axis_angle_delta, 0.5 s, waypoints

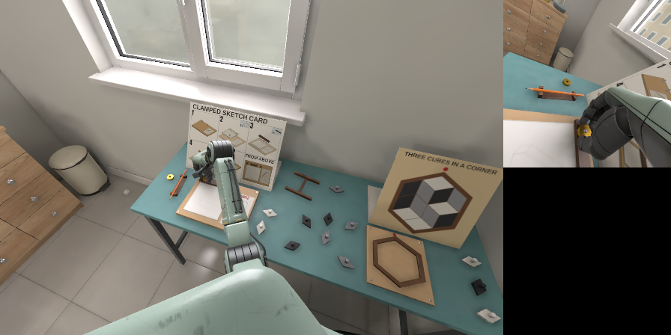R 93 681 800, -1 0 -100, -31 95 0, 20, tips 19 36 148, 31 75 150, 7 75 149, -14 49 70. Base. Head 68 48. Camera 59 73 1500, 25 62 -74, 93 -37 0

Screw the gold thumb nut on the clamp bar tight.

position: 0.0 0.0 0.0; rotation: -0.01 -0.01 -1.00 40.6; gripper: 0.5; thumb: 0.2 0.9 -0.2; index: -0.1 -0.5 -0.1; middle: 0.0 -0.3 -0.1; ring: 0.0 0.2 -0.2
base: 0.0 0.0 0.0
